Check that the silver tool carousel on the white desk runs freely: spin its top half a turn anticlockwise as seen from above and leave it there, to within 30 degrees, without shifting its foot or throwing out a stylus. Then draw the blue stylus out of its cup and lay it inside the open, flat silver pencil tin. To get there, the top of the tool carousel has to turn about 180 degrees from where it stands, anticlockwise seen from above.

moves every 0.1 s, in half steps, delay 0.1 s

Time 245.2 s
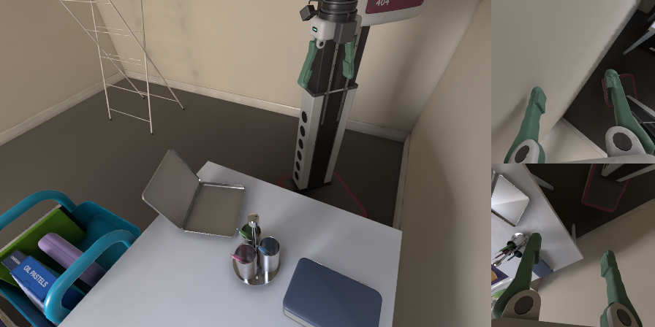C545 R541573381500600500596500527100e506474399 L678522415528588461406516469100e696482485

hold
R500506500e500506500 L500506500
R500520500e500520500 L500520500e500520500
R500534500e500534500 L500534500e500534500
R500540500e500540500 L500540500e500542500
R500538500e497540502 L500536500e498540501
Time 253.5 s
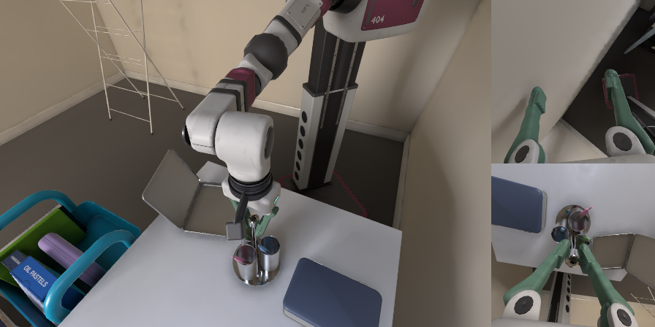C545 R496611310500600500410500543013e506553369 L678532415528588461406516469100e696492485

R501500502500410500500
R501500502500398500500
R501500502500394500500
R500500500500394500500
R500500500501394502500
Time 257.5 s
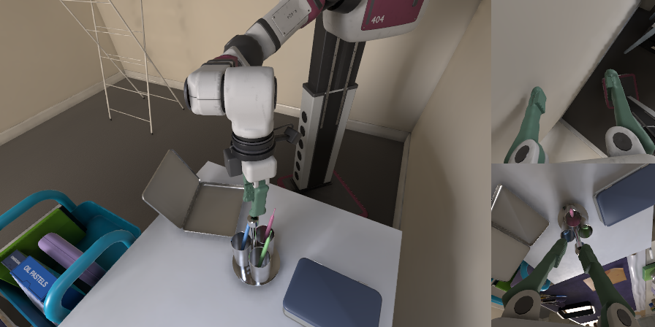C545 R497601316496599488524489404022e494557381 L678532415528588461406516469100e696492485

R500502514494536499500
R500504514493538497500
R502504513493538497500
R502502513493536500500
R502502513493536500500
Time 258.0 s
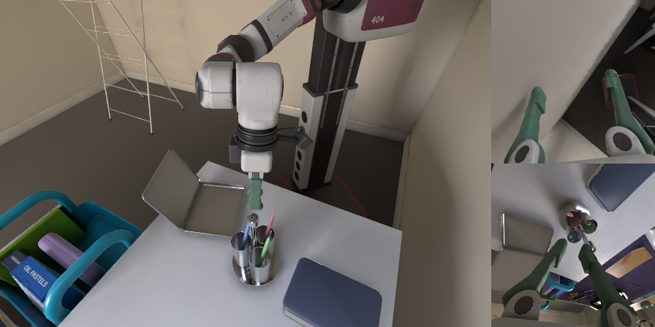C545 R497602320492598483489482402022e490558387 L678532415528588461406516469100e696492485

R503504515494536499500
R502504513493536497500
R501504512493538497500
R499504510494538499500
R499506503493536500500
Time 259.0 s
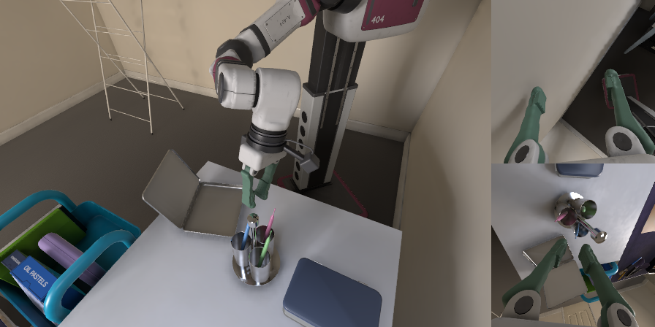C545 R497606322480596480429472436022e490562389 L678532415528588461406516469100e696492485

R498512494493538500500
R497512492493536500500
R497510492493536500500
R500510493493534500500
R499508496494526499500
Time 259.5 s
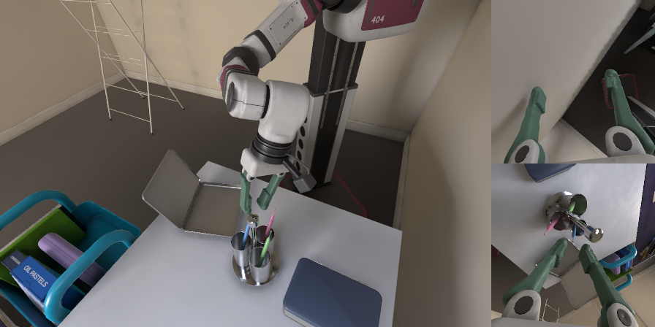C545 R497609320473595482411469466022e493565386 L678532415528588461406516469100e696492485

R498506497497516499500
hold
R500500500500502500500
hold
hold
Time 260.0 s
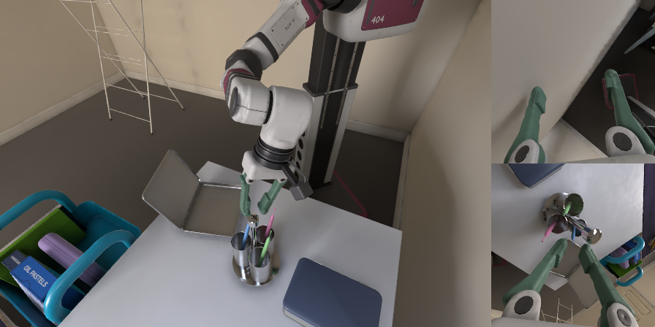C545 R496610319472595483409469474022e494565385 L678532415528588461406516469100e696492485

R499508498
R495520496
R490534492
R486544490497500499500
R486546490
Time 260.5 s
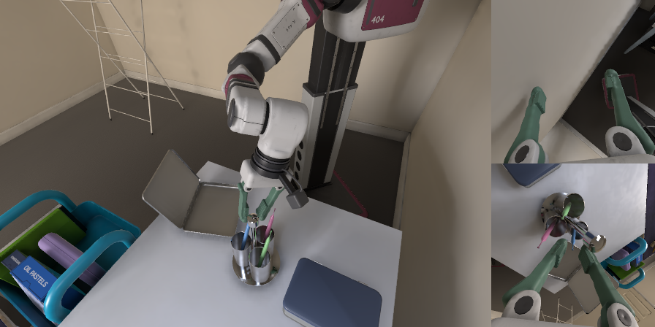C545 R494617318473595483409469474022e496568386 L678532415528588461406516469100e696492485

R489538491
R494526494
R496514498
hold
R500500500
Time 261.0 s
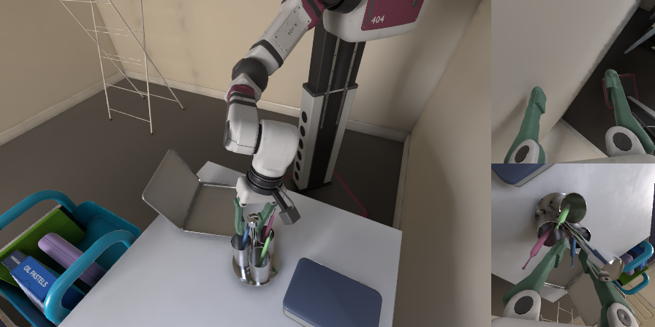C545 R492624316473595482409469474022e498570385 L678532415528588461406516469100e696492485

R500500500500500500478
hold
hold
hold
hold
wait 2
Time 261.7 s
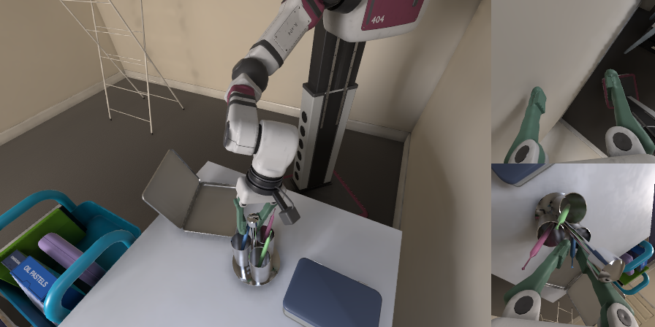C545 R492624316473595482409469474008e498570385 L678532415528588461406516469100e696492485

hold
hold
hold
hold
hold
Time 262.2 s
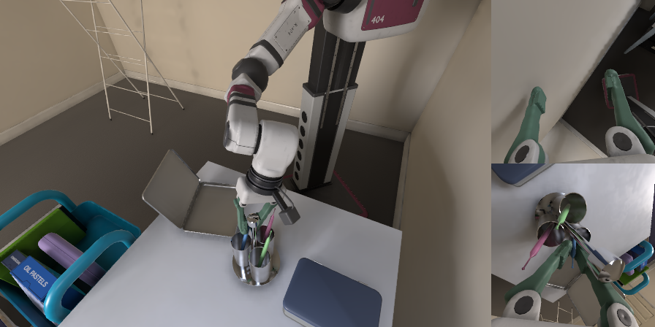C545 R492624316473595482409469474007e498570385 L678532415528588461406516469100e696492485

R502486503499500498500
R503470508
R501452516496502498500
R503438522492506496500
R502428528487508492500
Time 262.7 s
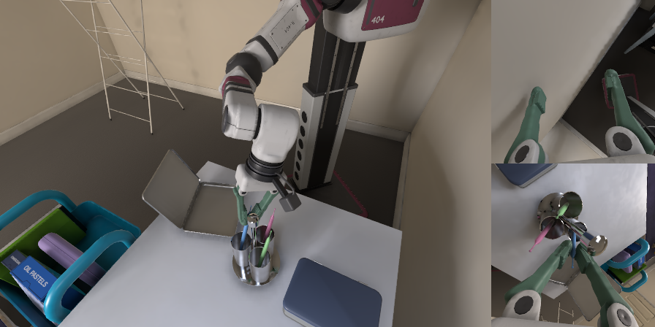C545 R493612320475594478407470478007e492566389 L678532415528588461406516469100e696492485

R500428532485510488500
R495438535482512488500
R489456537479514487500
R476492543478514486500
R463528549480514485500
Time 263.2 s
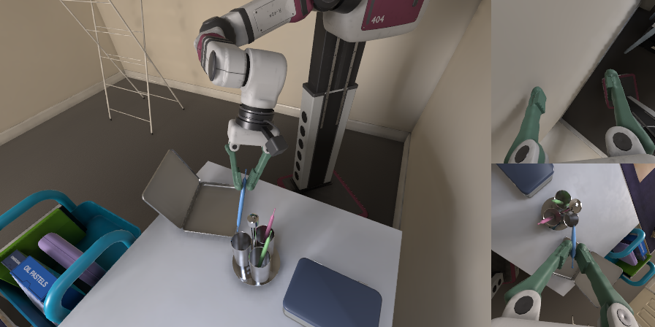C545 R490601329481591464403477493007e477548404 L678532415528588461406516469100e696492485

R454550553480514485500
R449560553478514486500
R448562552477512487500
R448562552477512487500
R450560551478514486500
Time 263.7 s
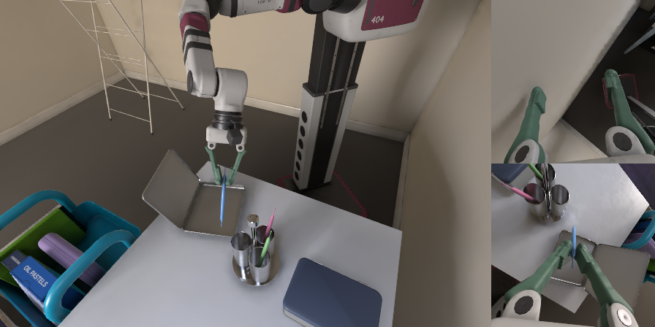C545 R477617344487584448401491509007e472536419 L678532415528588461406516469100e696492485

R453558548479514487500
R462544537484510491500
R475528524489506495500
R486514512
hold
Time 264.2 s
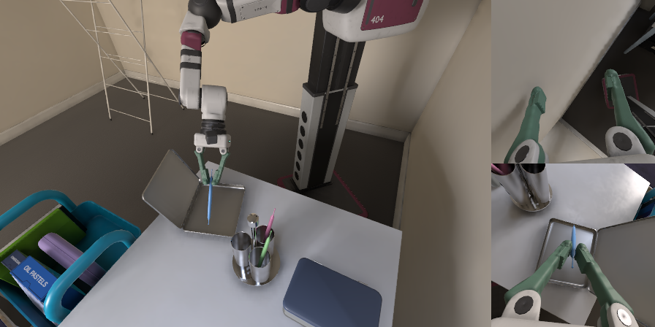C545 R468627353489578438402500518007e471545431 L678531416528588461406516469100e696492485

hold
hold
hold
hold
R500510500
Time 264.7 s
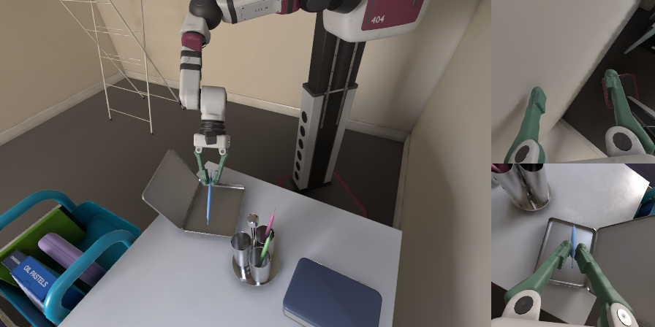C545 R468628353489578439402500517007e471545431 L678532415528588461406516469100e696492485

R503524501
R503540505
R502550511
R503550519
R505548528
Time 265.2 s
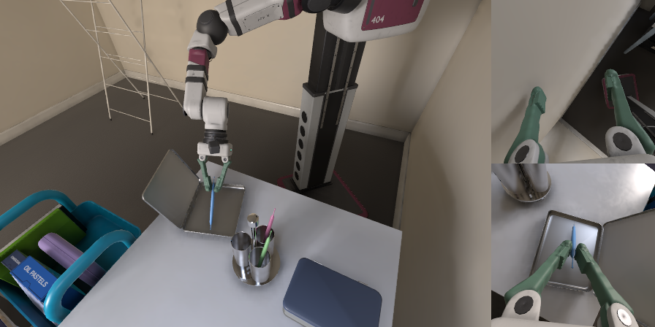C545 R469638355489578438402500518007e474558436 L678532415528588461406516469100e696492485

R506546527
R505546521
R503542515
R501536512
R500526507
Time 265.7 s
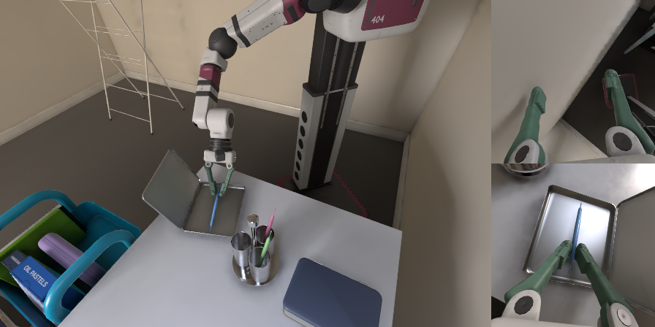C545 R470650360489578438402500518007e480571441 L678532415528588461406516469100e696492485

R501516504
R499508503
hold
hold
R500502500500500500513
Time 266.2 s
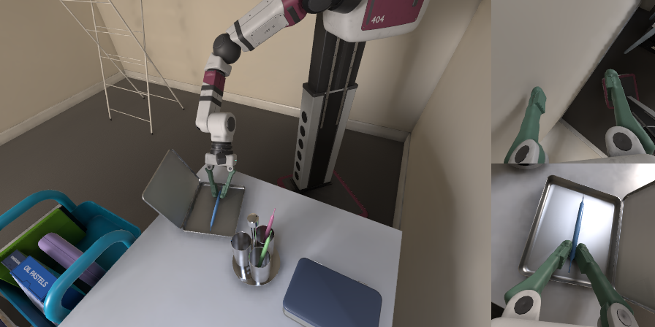C545 R470652361489578438402500518007e481573442 L678532415528588461406516469100e696492485

R500500500
R499492498
R497478499502500499537
R498458501
R500438500
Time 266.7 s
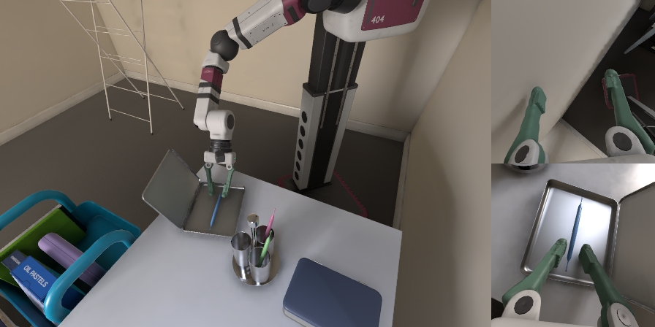C545 R469647361489578439402500518032e478567441 L678532415528588461406516469100e696492485

R500426500
R502424499
R504442499
R504462499e491426458
R502482499e497458471
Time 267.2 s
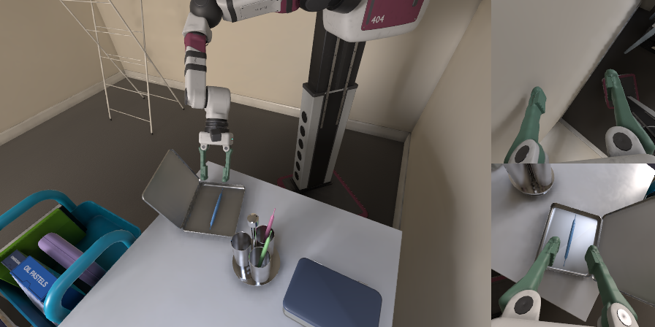C545 R469631361489578439401500517045e471541432 L678532415528588461406516469100e696492485

R501494497499502498500e501488490
hold
hold
hold
hold
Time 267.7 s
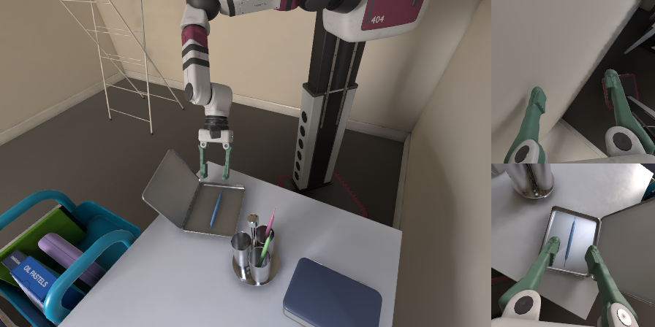C545 R470630361489578438402501518045e470539431 L678532415528588461406516469100e696492485

hold
hold
hold
hold
hold
hold
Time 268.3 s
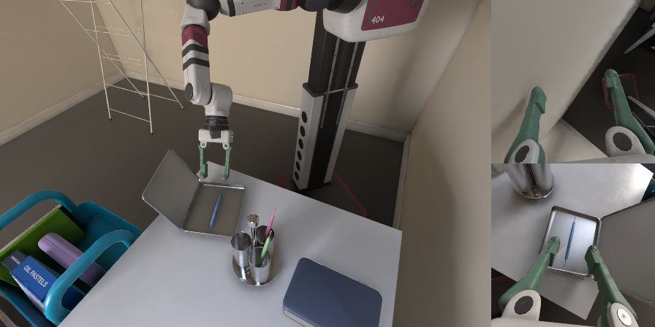C545 R470630361489578438402501518045e470539431 L678532415528588461406516469100e696492485

hold
hold
hold
hold
hold
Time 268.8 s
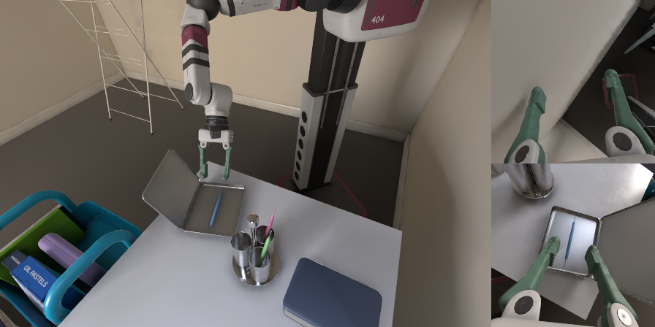C545 R470630361489578438402501518045e470539431 L678532415528588461406516469100e696492485

done
